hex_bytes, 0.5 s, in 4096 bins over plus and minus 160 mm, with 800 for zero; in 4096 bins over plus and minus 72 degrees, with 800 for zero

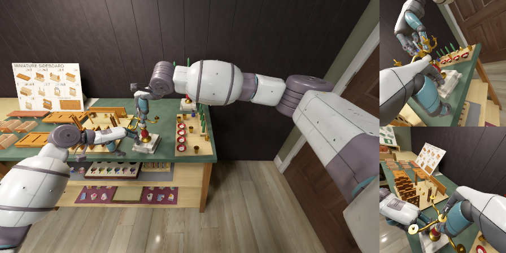R -224 384 531, -25 96 -14, -55 -2 83, 9, tips 22 38 153, 23 79 154, 9 56 79. L -295 520 471, 24 94 23, -69 33 -64, 61, tips 22 -17 153, 30 -99 155, 6 -99 154. Base. Head -24 40. Camera 564, 0 64 77, 100 0 0

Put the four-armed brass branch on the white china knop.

804809808800800800E617CF6F48457DD8F183A8008008008008008008008008007D9800800800800800800800800800800800800800800
